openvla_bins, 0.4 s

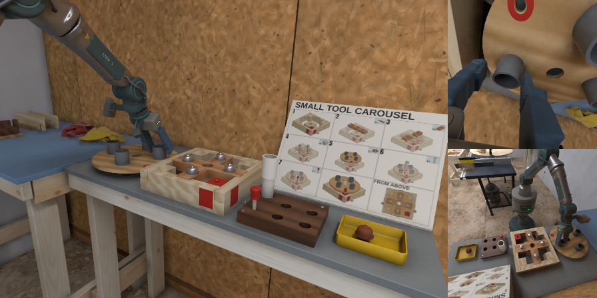R -257 -3 1003, 11 73 68, -96 -11 26, 63. Camera 1182, 4 -96 -28

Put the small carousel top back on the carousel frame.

130 134 133 128 128 128 178
